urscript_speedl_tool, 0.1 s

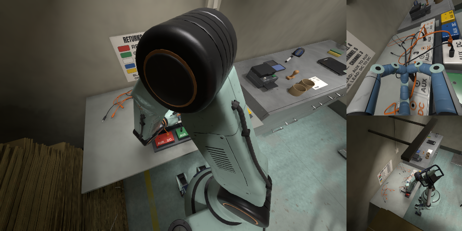R 45 498 363, 60 33 73, 21 82 -54, 0, tips 0 -2 134, 9 9 134, -7 5 133. Base. Camera 1503, 0 85 53, 100 0 0

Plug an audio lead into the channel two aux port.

speedl(in_tool([-0.028, 0.030, 0.030, 0.00, 0.00, 0.00]), a=5)
rq_move(255)
set_thumb([0.000, 0.000, 0.000])
set_index([0.000, 0.000, 0.000])
set_middle([0.000, 0.000, 0.000])
set_base([0.000, 0.000, 0.00])
